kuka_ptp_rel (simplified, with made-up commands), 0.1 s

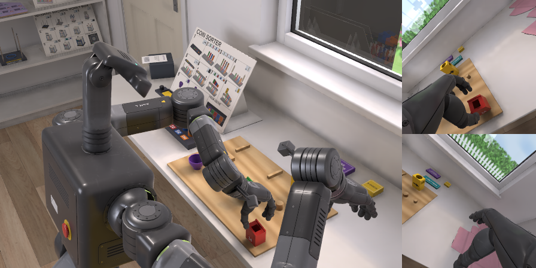R joints 94 85 -50 118 -94 90 -149, 419 -396 274, 0 0 -100, 100 0 0, 96, tips 15 -12 123, 21 106 124, 4 106 125, -13 107 122, -28 104 102. L joints 98 -7 -93 102 53 -99 107, 402 -147 84, 0 0 -100, -100 0 0, 52, tips 15 -13 125, 23 -80 125, 6 -80 125, -10 -40 66, -22 -39 59. Torso joints 189. Base. Camera -201 -881 985, 43 72 -55, 85 -53 -3

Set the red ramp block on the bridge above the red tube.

L: PTP_REL {A1 -0.84, A2 -0.04, A3 -0.88, A4 -0.21, A5 -0.93, A6 0.53, A7 0.28}
L: GRIP(42.8)
L: SET_index({index_x 0.0, index_y 0.9, index_z 0.0})
L: SET_middle({middle_x 0.0, middle_y 1.0, middle_z 0.0})
